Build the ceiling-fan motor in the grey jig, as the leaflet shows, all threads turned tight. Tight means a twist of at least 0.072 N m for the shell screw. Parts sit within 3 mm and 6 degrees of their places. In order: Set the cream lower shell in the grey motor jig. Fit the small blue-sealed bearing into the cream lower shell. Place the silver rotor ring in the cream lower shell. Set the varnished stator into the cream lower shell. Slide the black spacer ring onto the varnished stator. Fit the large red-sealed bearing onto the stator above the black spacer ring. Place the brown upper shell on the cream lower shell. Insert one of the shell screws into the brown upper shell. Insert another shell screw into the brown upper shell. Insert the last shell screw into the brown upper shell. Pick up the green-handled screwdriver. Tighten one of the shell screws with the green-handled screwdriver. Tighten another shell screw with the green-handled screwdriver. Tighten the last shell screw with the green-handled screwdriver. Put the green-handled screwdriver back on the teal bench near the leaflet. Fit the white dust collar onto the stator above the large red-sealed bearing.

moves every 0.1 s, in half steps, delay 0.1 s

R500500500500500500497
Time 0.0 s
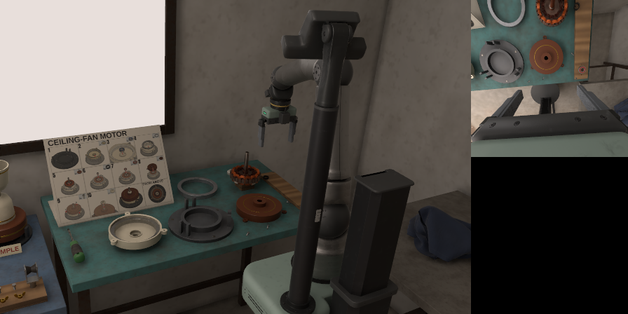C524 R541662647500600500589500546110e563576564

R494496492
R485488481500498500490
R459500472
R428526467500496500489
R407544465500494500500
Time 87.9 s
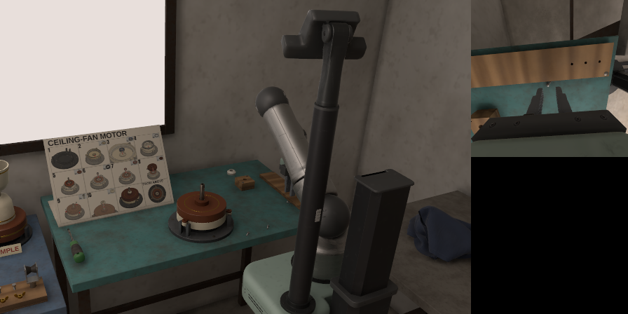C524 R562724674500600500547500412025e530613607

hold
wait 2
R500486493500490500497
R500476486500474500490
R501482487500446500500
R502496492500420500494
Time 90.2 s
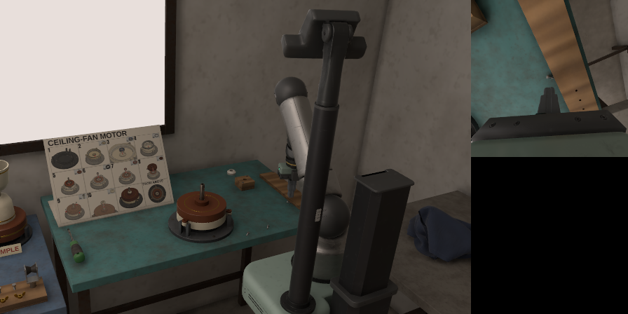C524 R563726669500600500599500514000e543605606

R500530500
R500522500502500499500
R500516500
R500514500
R499512503
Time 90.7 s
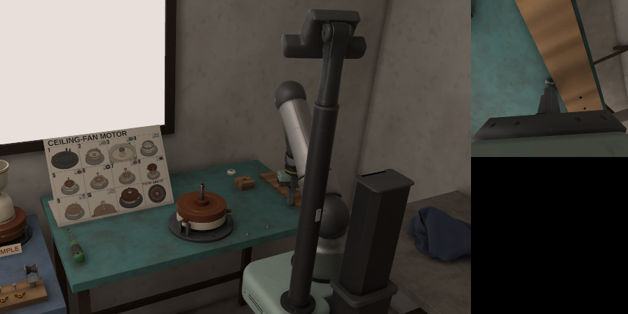C524 R563733669500600500599500514000e543609610

R496508505
R491504508
R487502514
R485500520
R479500526
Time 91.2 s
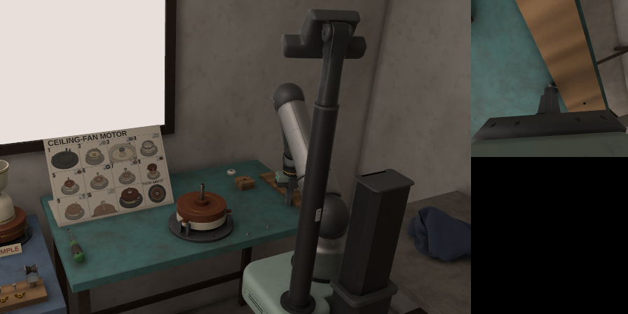C524 R561735672500600500599500514000e543611611

R474500533e481522508
R473500535e480524509
R472500537
R473500535
R474500533
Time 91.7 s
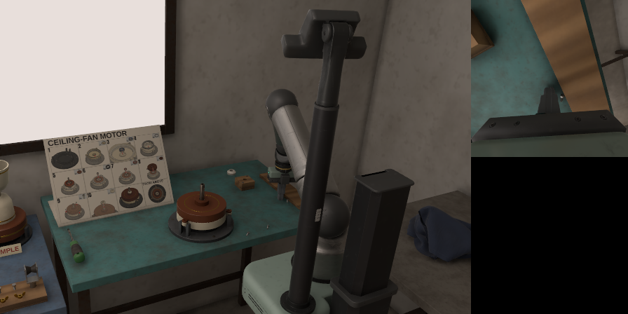C524 R554735681500600500599500514000e538616614

R478500525
R484498519
R489492512
R494486509
R497470507
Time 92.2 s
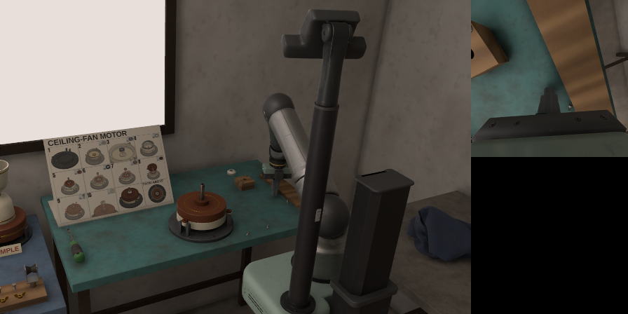C524 R550734687500600500599500514000e536620616

R498458501
R502456499
R502464499
R500480500
R500492500
